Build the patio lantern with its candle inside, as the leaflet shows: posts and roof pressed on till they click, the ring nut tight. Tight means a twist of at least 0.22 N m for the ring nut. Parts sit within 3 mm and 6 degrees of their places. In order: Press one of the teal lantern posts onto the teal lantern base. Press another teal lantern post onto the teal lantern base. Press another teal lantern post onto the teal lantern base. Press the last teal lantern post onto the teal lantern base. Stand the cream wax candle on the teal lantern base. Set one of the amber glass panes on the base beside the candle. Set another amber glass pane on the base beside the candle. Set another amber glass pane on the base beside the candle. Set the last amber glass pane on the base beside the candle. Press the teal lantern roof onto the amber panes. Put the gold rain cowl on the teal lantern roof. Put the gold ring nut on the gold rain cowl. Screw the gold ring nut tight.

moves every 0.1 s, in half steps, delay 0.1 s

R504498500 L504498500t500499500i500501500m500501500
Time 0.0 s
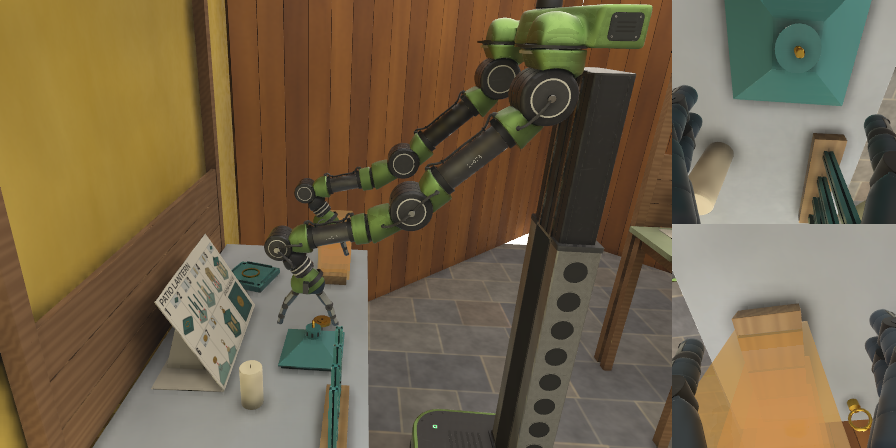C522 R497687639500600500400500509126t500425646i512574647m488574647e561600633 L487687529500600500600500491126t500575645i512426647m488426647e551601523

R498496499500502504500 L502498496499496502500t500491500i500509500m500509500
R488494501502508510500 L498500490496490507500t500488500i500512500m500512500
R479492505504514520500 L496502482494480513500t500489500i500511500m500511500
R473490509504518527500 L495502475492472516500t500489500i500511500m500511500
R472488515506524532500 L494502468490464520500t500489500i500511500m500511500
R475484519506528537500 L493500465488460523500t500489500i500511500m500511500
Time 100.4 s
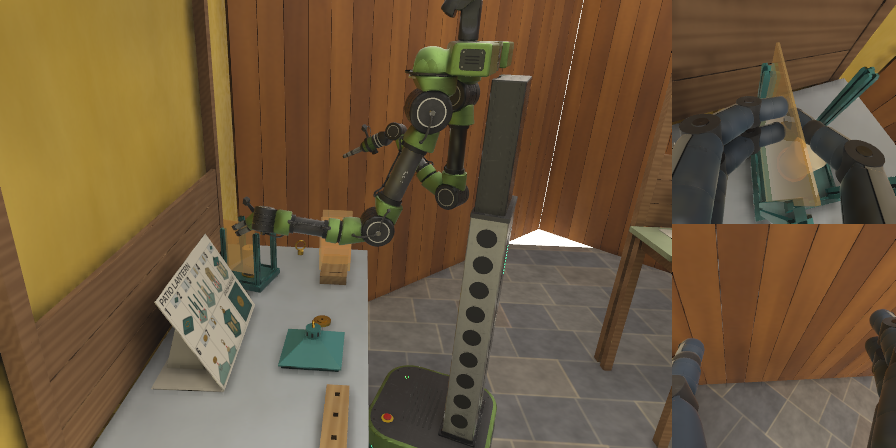C522 R531623772462537585580467550126t500425646i512574647m488574647e618647687 L422667634431551552553486583000t500509645i512495641m488495642e538642590

L504544500
L503522499
L503510499
hold
hold
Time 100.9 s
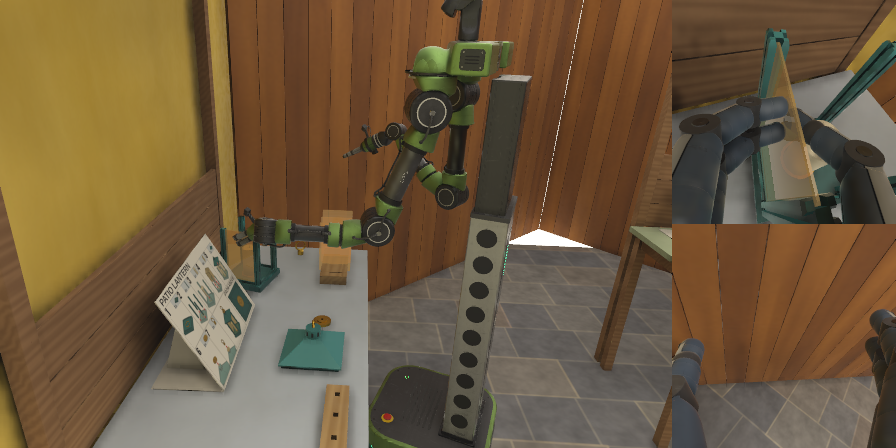C522 R531623772462537585580467550126t500425646i512574647m488574647e618647687 L423673634431551552553486584000t500509645i512494642m488494642e538642590

hold
Lt500489495i500510494m500510494
Lt500499500i500501500m500501500
Lt500502500i500499500m500499500
Lt500502500i500497500m500498500
Lt500503499i500496500m500496500
Lt500511500i500490502m500491502
Lt500518500i500483504m500483503
Lt500522500i500475504m500476504
Lt500524500i500470503m500472503
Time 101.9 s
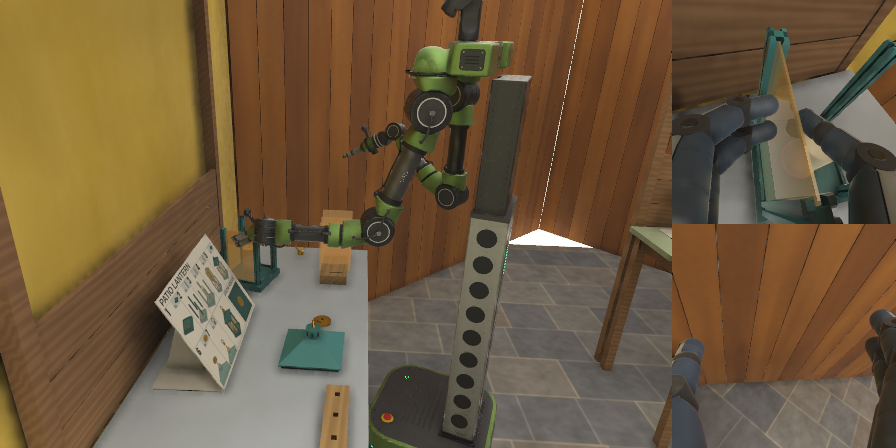C522 R531623772462537585580467550126t500425646i512574647m488574647e618647687 L423673634431551552553486584026t500524646i512481644m488482644e538642590

Lt500525501i500475503m500468502
Lt500527500i500469501m500471501
Lt500529500i500469500m500471500
Lm500482500
L502494501t500505500i500503498m500500499
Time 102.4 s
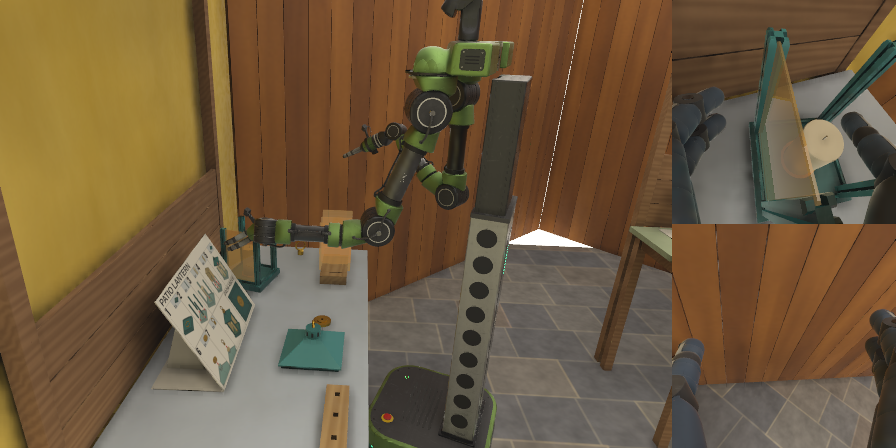C522 R531623772462537585580467550126t500425646i512574647m488574647e618647687 L423673634431551552553486584113t500566647i512434648m488436648e538642590

L503476499t500490499i500509499m500509499
L504452500t500490499i500509499
L513422504498496499500t500491499i500509499m500509499
L528404512496490500500t500490499i500511499m500510499
L560406528494484499500t500489500i500511500m500511500
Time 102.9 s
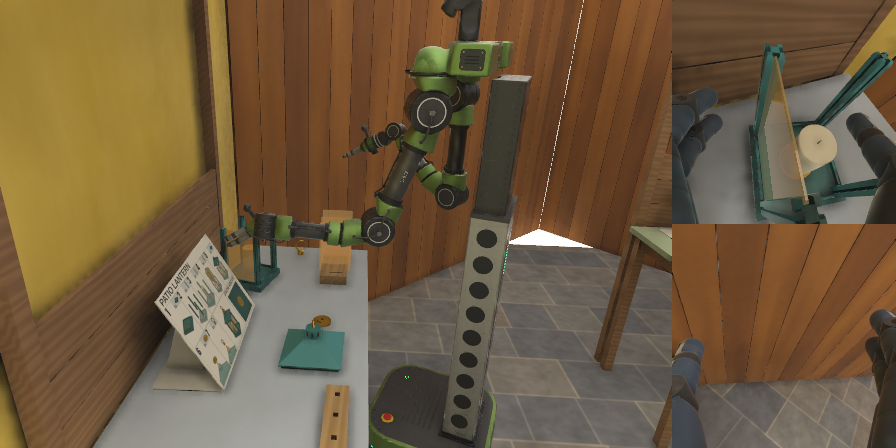C522 R531623772462537585580467550126t500425646i512574647m488574647e618647687 L423666634431551551552486584096t500558646i512445647m488445647e540643590

L591420541493480501500t500488500i500512500m500512500
L616440554493478501500t500488500i500513500m500512500
L631458559495478502500t500488500i500512500m500512500
L638472560496480500500t500488500i500512500m500512500
L639482561496482500500t500488500i500512500m500512500
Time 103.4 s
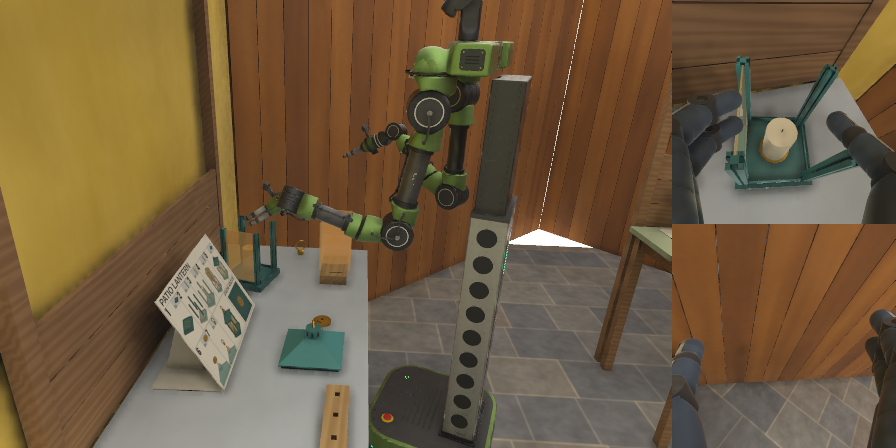C522 R531623773462537585580467550126t500425646i512574647m488574647e618647687 L442653643425554539540491591060t500540646i512463647m488463647e562647591

L640486559496484500500t500488500i500512500m500512500
L641490557497484501500t500488500i500511500m500511500
L642494556497486501500t500491498i500507499m500507499
L642496556497486501500t500497500i500502500m500503500
L641502553497488501500t500492498i500506499m500506499
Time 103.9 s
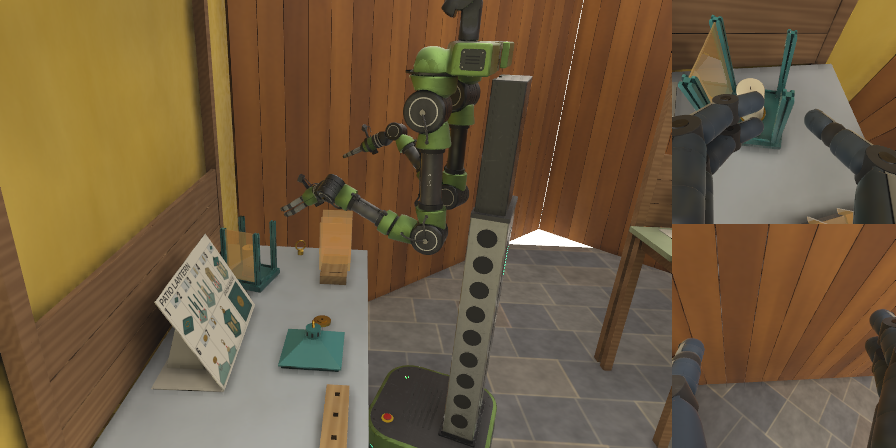C522 R531623773462537585580467550126t500425646i512574647m488574647e618647687 L469651654421555528529494595028t500523645i512477646m488478646e583646582

L642506551500488500500t500482493i500514495m500514495
L642514547502488501500t500496499i500503499m500504499
L639524543503490504500t500506503i500496502m500496502
L622538537503490504500i500493503m500492503
L601552531504492506500t500506502
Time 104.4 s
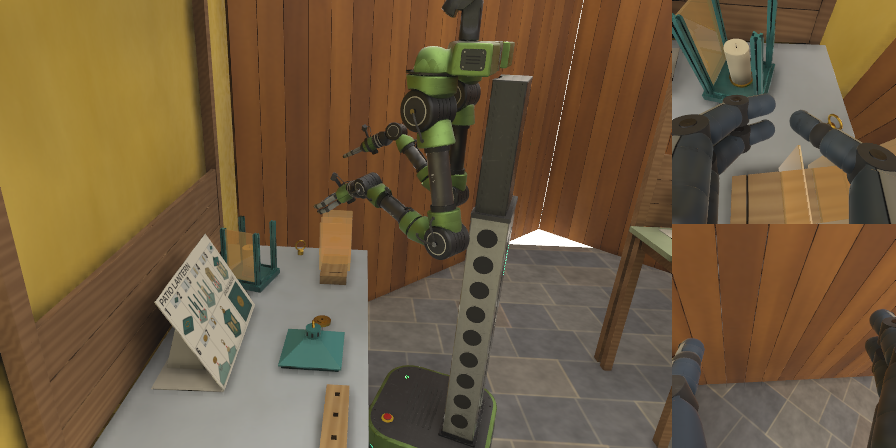C522 R531623773462537585580467550126t500425646i512574647m488574647e618647687 L496654663419555520520495598019t500518644i512481646m488482646e585642564

L570560522504492504500
L543558513
L521540506
L510522503
hold
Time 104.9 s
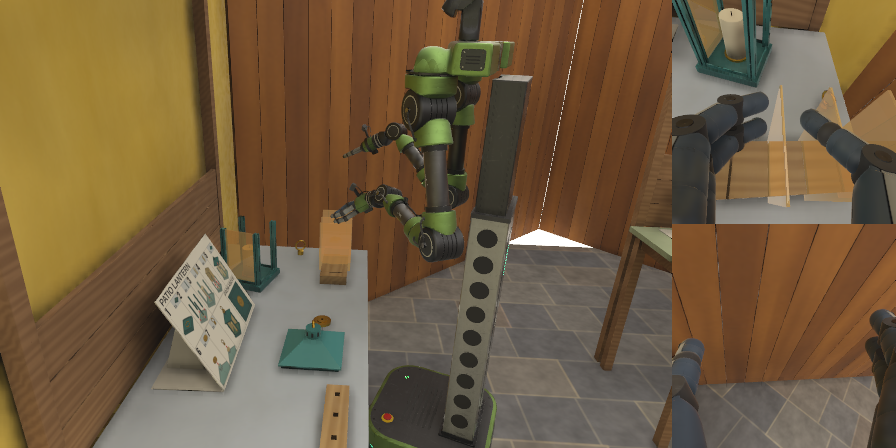C522 R531623773462537585580467550126t500425646i512574647m488574647e618647687 L507664667417553517516494598025t500522645i512480646m488479647e580641559

hold
L503500499
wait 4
L501500498
L499502497
hold
hold
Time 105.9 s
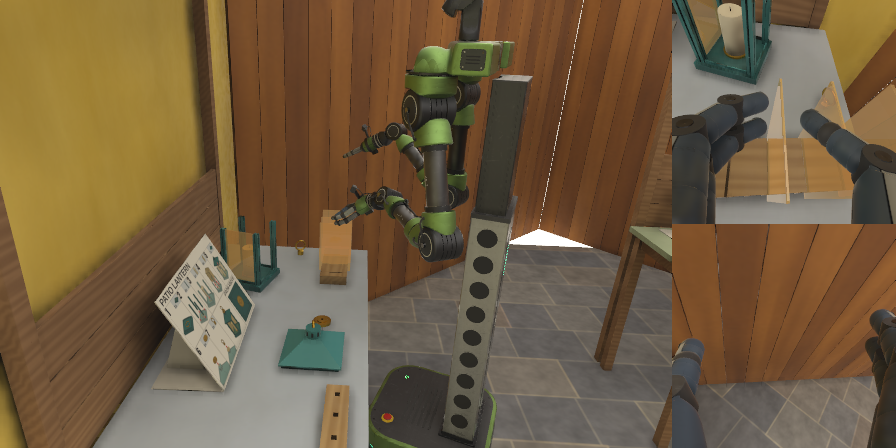C522 R531623773462537585580467550126t500425646i512574647m488574647e618647687 L508665667417553517516493598025t500522645i512480646m488479647e580641559

hold
L501514503
L502532505499500502500
L502548505
L503554504
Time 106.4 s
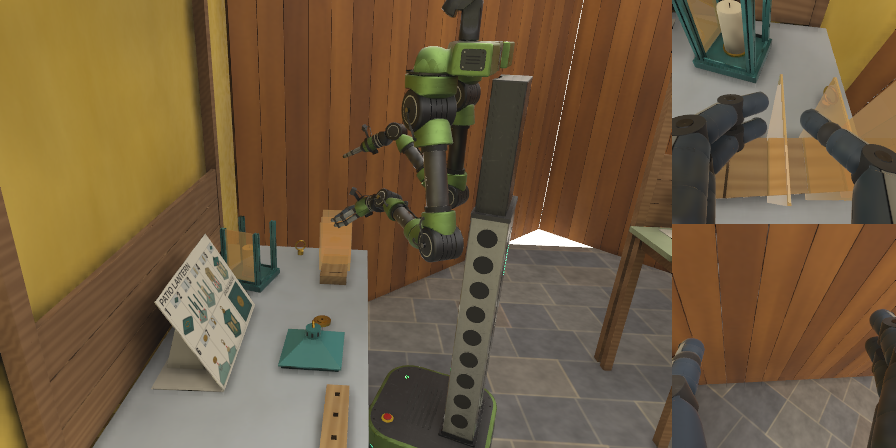C522 R531623773462537585580467550126t500425646i512574647m488574647e618647687 L507669667417553517516494598025t500522645i512480646m488479647e580641559

L502548501
L502538501
hold
hold
hold
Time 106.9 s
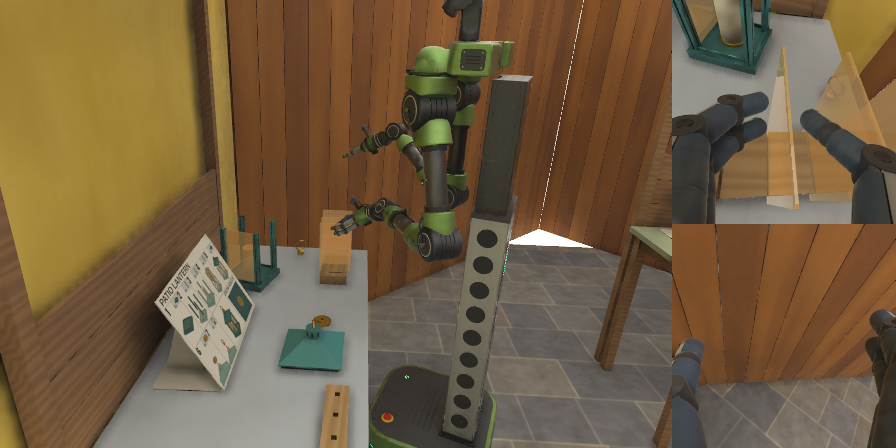C522 R531623773462537585580467550126t500425646i512574647m488574647e618647687 L507676668417552517516494598025t500522645i512480646m488479647e579641560

hold
L501500498
hold
Lt500492500i500509500m500510500
Lt500476494i500524490m500524490
Li500524490m500524490
Li500519490m500519490
Lt500481492i500521486m500521486
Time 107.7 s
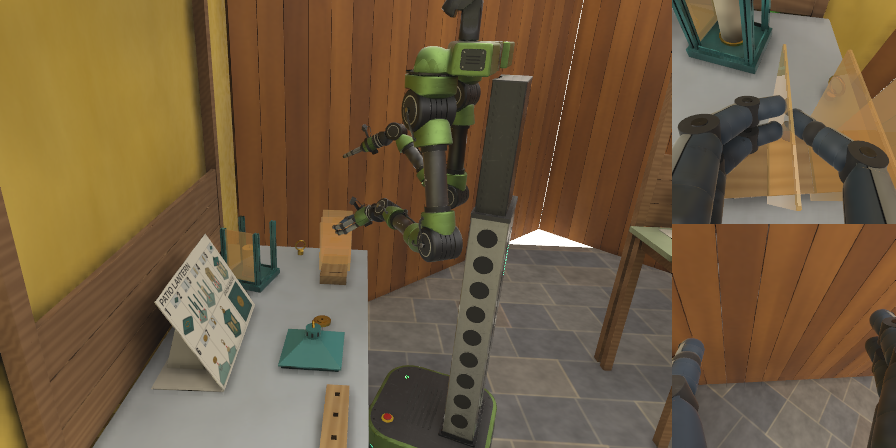C522 R531623773462537585580467550126t500425646i512574647m488574647e618647687 L507676668417552517517494598000t500509644i512494642m488493643e579641560

Lt500478490
Li500520487m500520487
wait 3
L503492499
L503482499
L503458499
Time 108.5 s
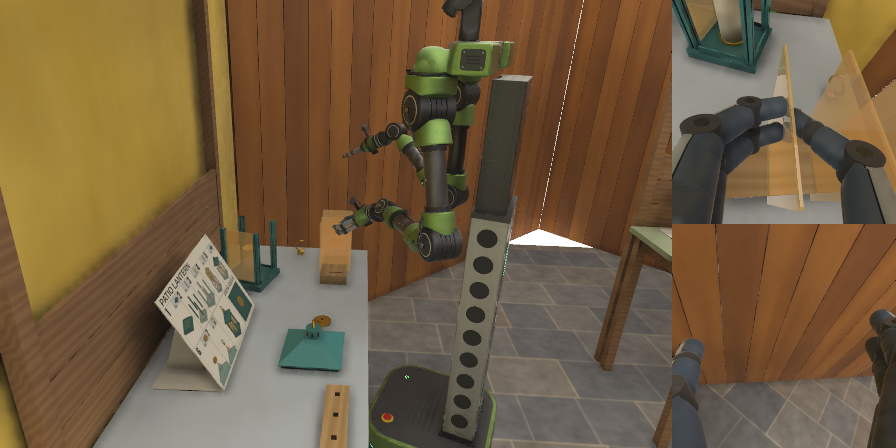C522 R531623773462537585580467550126t500425646i512574647m488574647e618647687 L507676668417552517517494598000t500508645i512495641m488495642e579641559

L503436499
L503420499
L503422499500498500500
L501442498
hold
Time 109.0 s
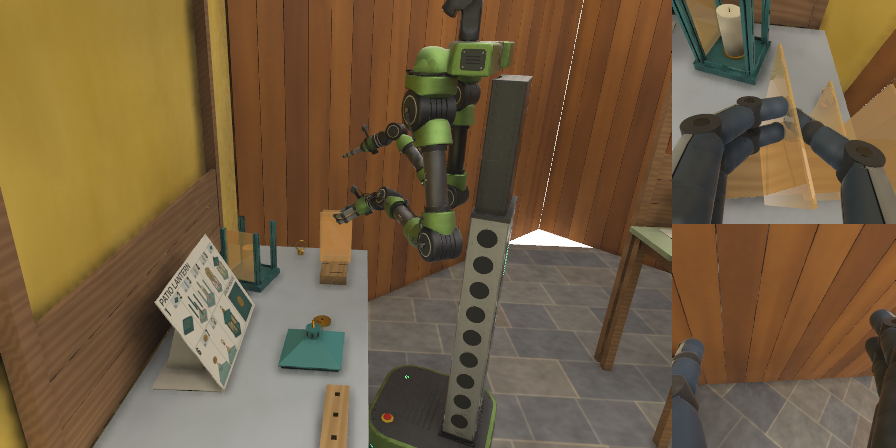C522 R531623773462537585580467550126t500425646i512574647m488574647e618647687 L508663668417553517516494599000t500509645i512495641m488495642e579641560

hold
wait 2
L503498499
L503494499
L498476499503502499500
L489454499506504501500
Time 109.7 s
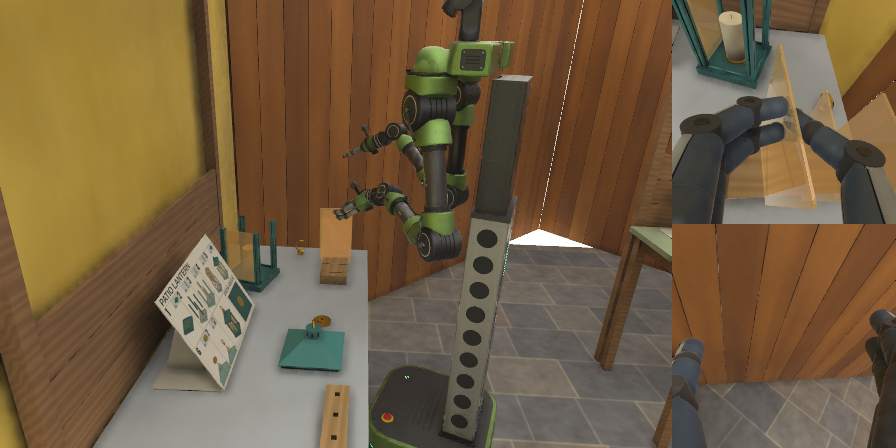C522 R531623773462537585580467550126t500425646i512574647m488574647e618647687 L507661668417553517516494599000t500509645i512495641m488495642e579641560

L470430501509506500500
L453414501512506499500
L428404502511508501500
L410402502511510501500
L394404503508510502500
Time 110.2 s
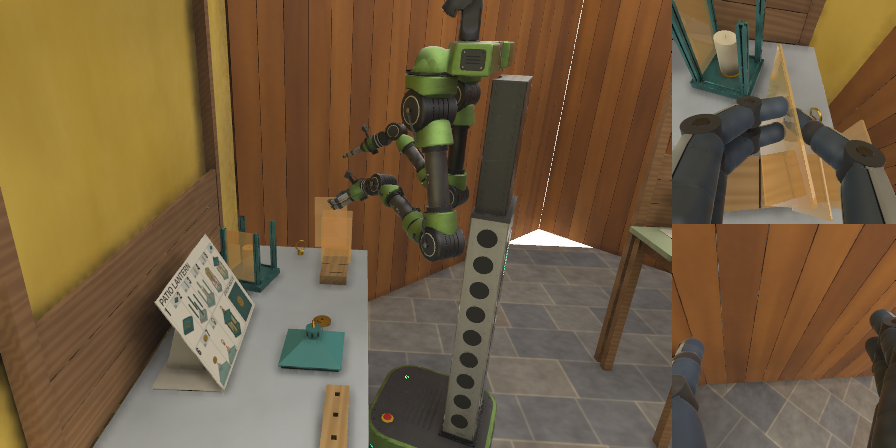C522 R531623772462537585580467550126t500425646i512574647m488574647e618647687 L499647668418552523519488597000t500509645i512495641m488495642e583643568

L384410500504512502500
L378414497503512504500
L377420494501514503500
L375422491501514503500
L374424488499516502500
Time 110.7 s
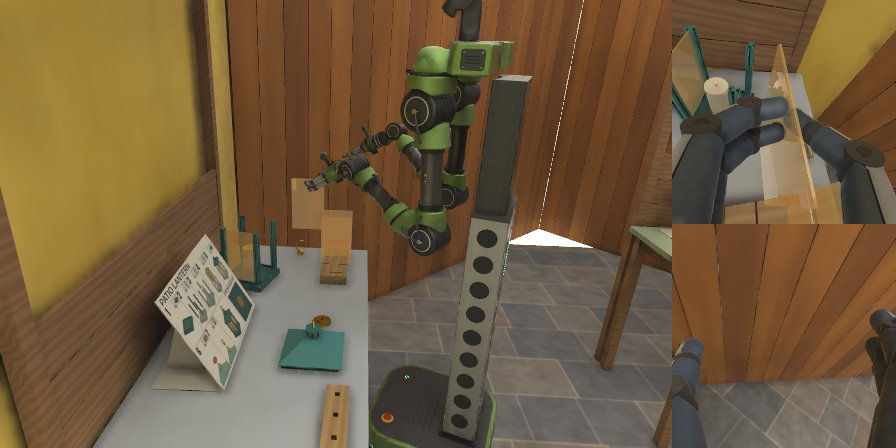C522 R531623773462537585580467550126t500425646i512574647m488574647e618647687 L476631669420551531527486595000t500509645i512495641m488495642e572647588

L373426486499516502500
L372430483500518500500
L370436482500520500500
L369444479500522500500
L378468479500522500500
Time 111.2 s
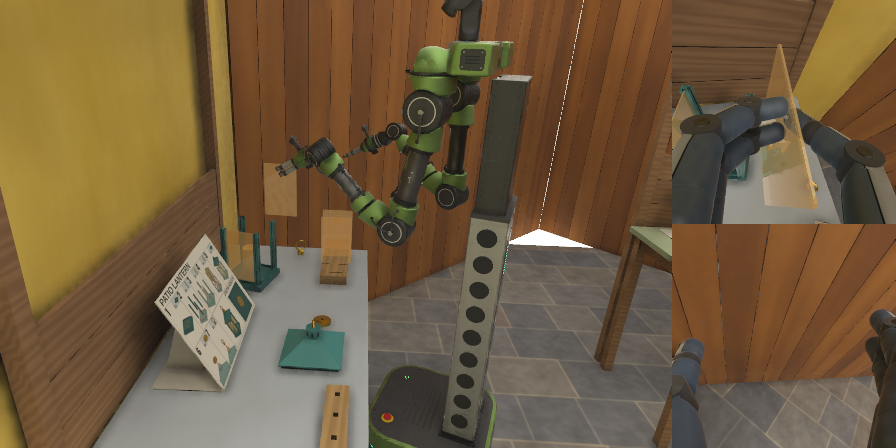C522 R531623773462537585580467550126t500425646i512574647m488574647e618647687 L450618667424551540539486591000t500509645i512495641m488495642e546644600

L395494481500522500500
L427522486500518500500
L458536490
L482532496501506503500
hold
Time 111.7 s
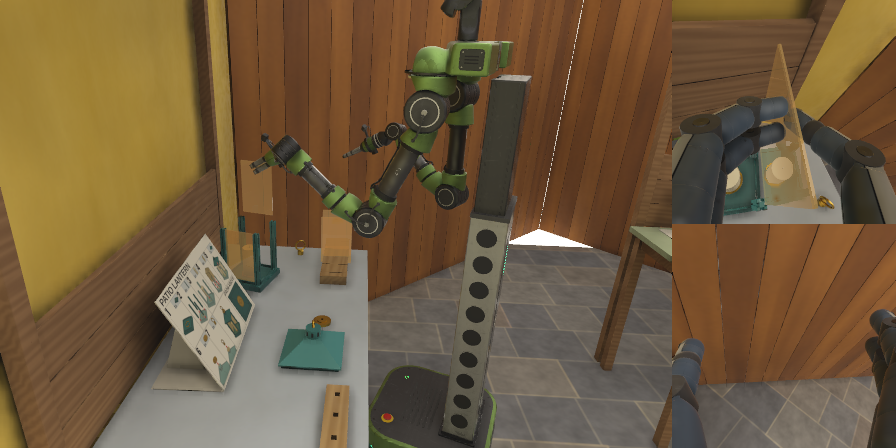C522 R531623772462537585580467550126t500425646i512574647m488574647e618647687 L433619665430551549550486586000t500509645i512495641m488495642e534640601

L501506498500502500500
hold
hold
hold
L503498499
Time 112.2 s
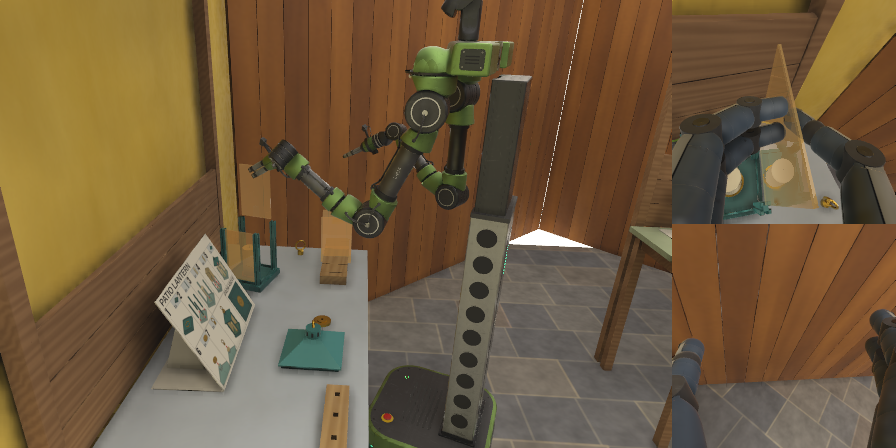C522 R531623773462537585580467550126t500425646i512574647m488574647e618647687 L433621664430551550551486585000t500509645i512495641m488495642e534640600

L504502500502502501500
L504506500
L503510499
L503512499
L503514499
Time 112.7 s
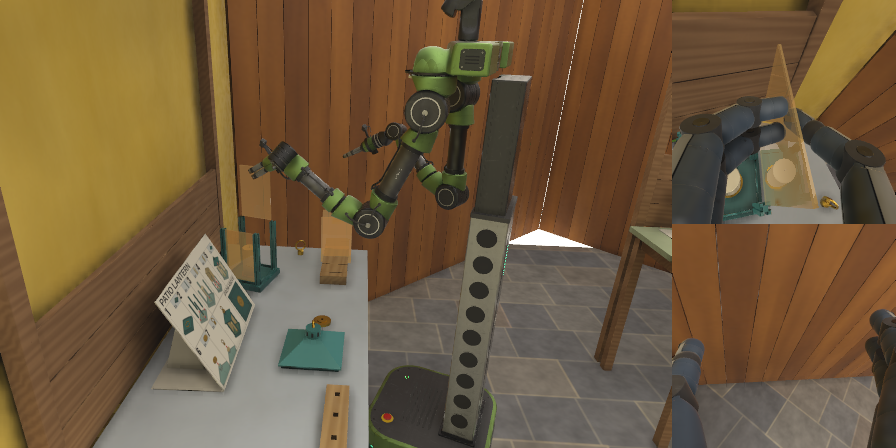C522 R531623773462537585580467550126t500425646i512574647m488574647e618647687 L433623665431551551551485584000t500509645i512495641m488495642e534640600

L503514499
L503514499
L503512499
L504508497
hold
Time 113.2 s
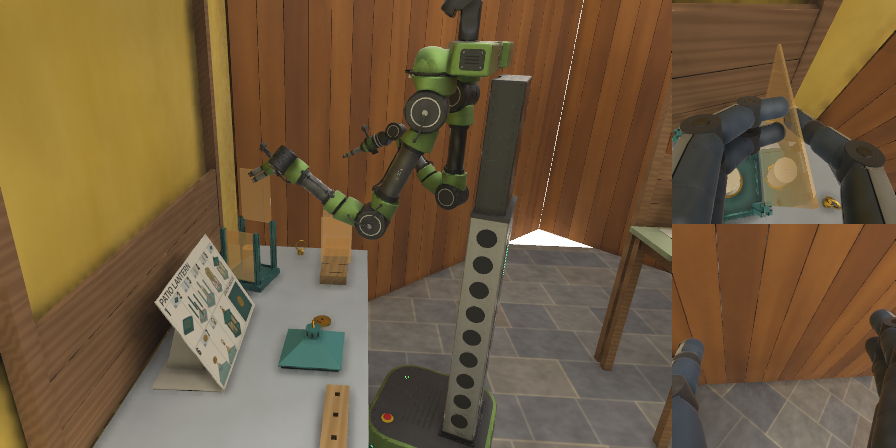C522 R531623773462537585580467550126t500425646i512574647m488574647e618647687 L433626665431551551552485584000t500509645i512495641m488495642e536641600

hold
L503498499
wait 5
L503496499
hold
hold
hold
L503520499
L503546499
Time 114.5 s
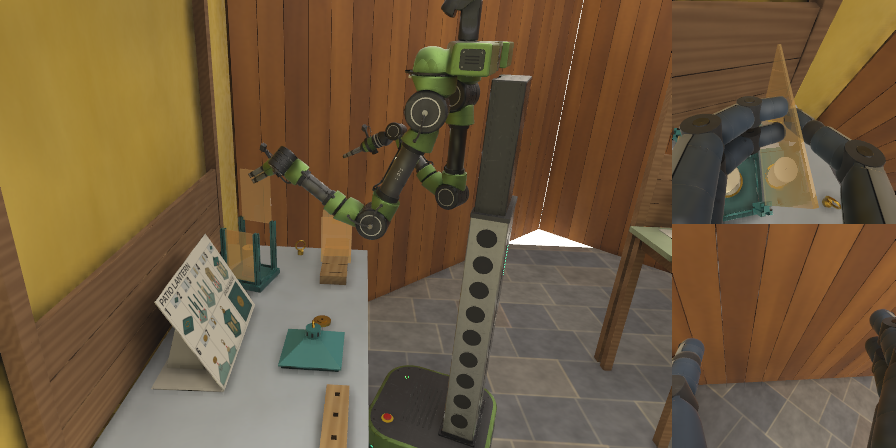C522 R531623773462537585580467550126t500425646i512574647m488574647e618647687 L433626665431551551552485584000t500509645i512495641m488495642e536641600

L503584499
L503612499
L504634497
L504642497
L504642497
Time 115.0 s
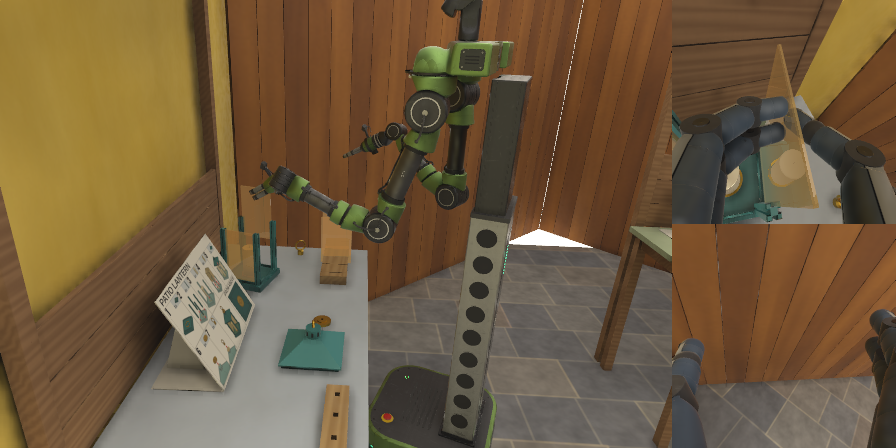C522 R531623772462537585580467550126t500425646i512574647m488574647e618647687 L433648665431551551552485584000t500509645i512495641m488495642e543643598

L504636497
L504616497
L504594497
L503568499
L503546499
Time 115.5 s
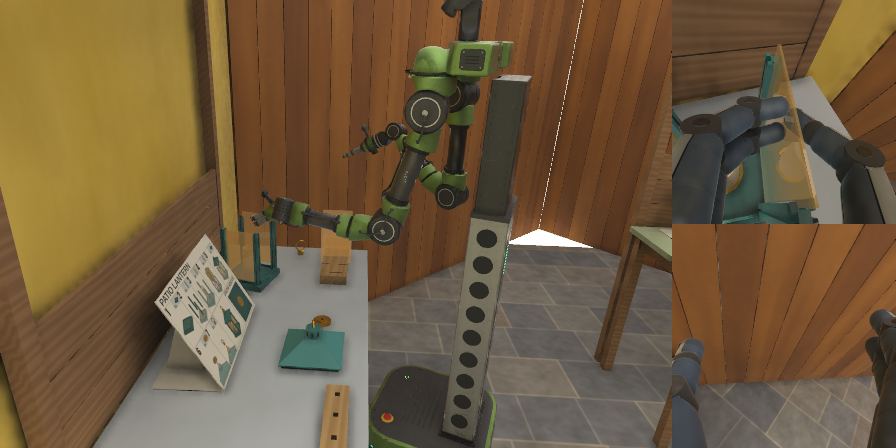C522 R531623773462537585580467550126t500425646i512574647m488574647e618647687 L433670665431550551552485584000t500509645i512495641m488495642e546644597

hold
L503510499
hold
hold
hold
Lt500489495i500511494m500510494
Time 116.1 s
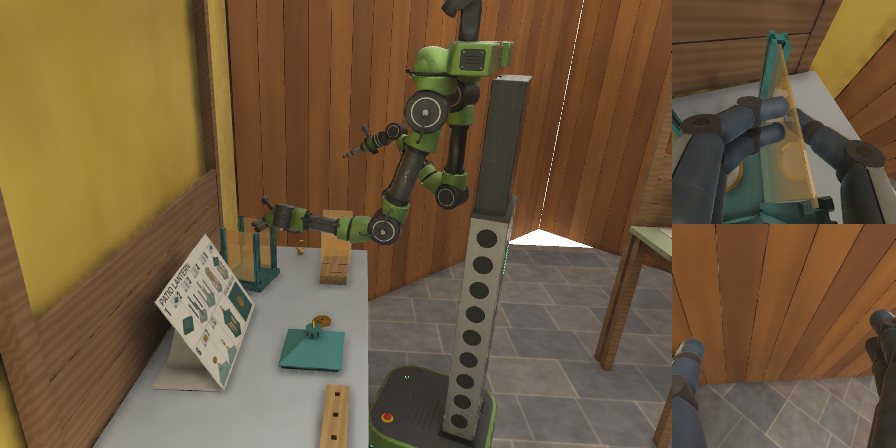C522 R531623773462537585580467550126t500425646i512574647m488574647e618647687 L433673665431550551552485584000t500510645i512494642m488494642e546644597

Lt500499500i500501500m500501500
Lt500502500i500499500m500499500
L503500499t500502500i500497500m500497500
Lt500503499i500496500m500496500
Lt500508500i500491502m500490502
Lt500518500i500483503m500483503
Lt500523500i500476504m500475504
Lt500527500i500472503m500470503
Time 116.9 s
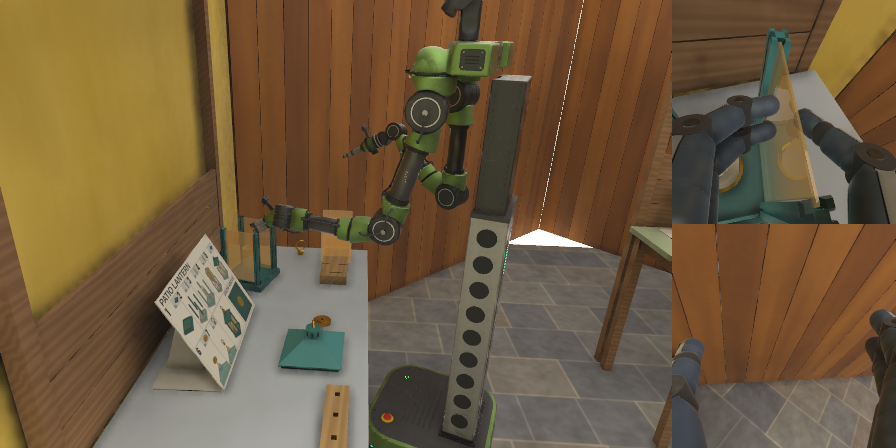C522 R531623773462537585580467550126t500425646i512574647m488574647e618647687 L433673665431551551551485584025t500523645i512482644m488481644e546644597

Lt500526501i500467502m500473503
Lt500528500i500471501m500469500
Lt500529499i500467499m500472500
Lt500521500i500477499
L503492499t500502501i500509499m500508499
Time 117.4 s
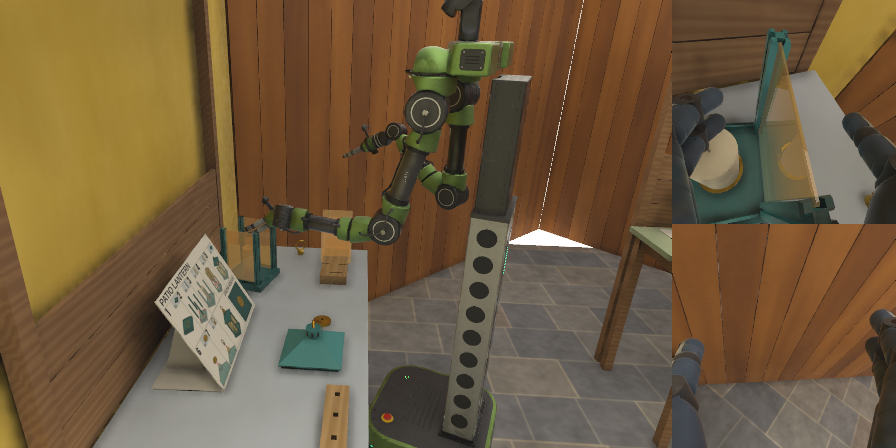C522 R531623773462537585580467550126t500425646i512574647m488574647e618647687 L433673665431551551551485584115t500566646i512434648m488436648e546644597

L503470499t500489499i500511499m500510499
L504446496499500497500t500490499i500510499m500509499
L509422482496496491500t500492498i500508499m500509499
L523414462493492483500t500490500i500512500m500511500
L549432437488488474500t500488500i500512500m500512500
